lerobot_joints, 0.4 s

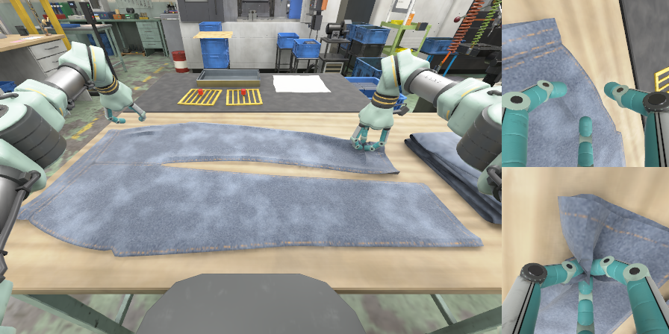R joints 102 32 -102 44 -117 110 -9, 656 -368 25, 6 -2 -100, -96 27 -6, 4, tips 0 -10 143, 9 5 142, -9 6 142. L joints 98 29 -86 29 -124 80 -8, 776 428 79, 53 13 -84, 81 20 55, 52, tips 0 34 146, 30 -17 146, -29 -17 147. Torso joints 176. Base. Head 0 40. Camera 112 0 401, 76 0 -65, 0 -100 0
{"right_j1.pos": 101.8, "right_j2.pos": 32.2, "right_j3.pos": -101.5, "right_j4.pos": 43.8, "right_j5.pos": -116.8, "right_j6.pos": 110.0, "right_j7.pos": -8.9, "right_grip.pos": 3, "right_thumb_x.pos": 0.0, "right_thumb_y.pos": -9.6, "right_thumb_z.pos": 142.8, "right_index_x.pos": 8.8, "right_index_y.pos": 5.5, "right_index_z.pos": 141.6, "right_middle_x.pos": -8.9, "right_middle_y.pos": 5.5, "right_middle_z.pos": 141.8, "left_j1.pos": 98.5, "left_j2.pos": 28.9, "left_j3.pos": -86.2, "left_j4.pos": 28.8, "left_j5.pos": -124.2, "left_j6.pos": 80.1, "left_j7.pos": -8.0, "left_grip.pos": 37, "left_thumb_x.pos": 0.0, "left_thumb_y.pos": 34.2, "left_thumb_z.pos": 146.5, "left_index_x.pos": 29.7, "left_index_y.pos": -16.7, "left_index_z.pos": 146.2, "left_middle_x.pos": -29.4, "left_middle_y.pos": -16.7, "left_middle_z.pos": 146.6, "t1.pos": 176.4, "forward.pos": 0.0, "left.pos": 0.0, "turn_left.pos": 0.0, "pan.pos": 0.0, "tilt.pos": 40.2}

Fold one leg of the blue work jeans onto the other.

{"right_j1.pos": 104.7, "right_j2.pos": 38.5, "right_j3.pos": -99.3, "right_j4.pos": 59.4, "right_j5.pos": -120.1, "right_j6.pos": 106.3, "right_j7.pos": 3.9, "right_grip.pos": 4, "right_thumb_x.pos": 0.0, "right_thumb_y.pos": 7.3, "right_thumb_z.pos": 132.4, "right_index_x.pos": -10.9, "right_index_y.pos": -6.4, "right_index_z.pos": 127.2, "right_middle_x.pos": 11.2, "right_middle_y.pos": -6.5, "right_middle_z.pos": 126.5, "left_j1.pos": 98.4, "left_j2.pos": 28.9, "left_j3.pos": -86.2, "left_j4.pos": 28.8, "left_j5.pos": -124.2, "left_j6.pos": 80.1, "left_j7.pos": -8.0, "left_grip.pos": 37, "left_thumb_x.pos": 0.0, "left_thumb_y.pos": 34.4, "left_thumb_z.pos": 146.5, "left_index_x.pos": 29.9, "left_index_y.pos": -16.7, "left_index_z.pos": 146.2, "left_middle_x.pos": -28.9, "left_middle_y.pos": -16.5, "left_middle_z.pos": 146.8, "t1.pos": 176.4, "forward.pos": 0.1, "left.pos": 0.0, "turn_left.pos": 0.0, "pan.pos": 0.0, "tilt.pos": 40.4}
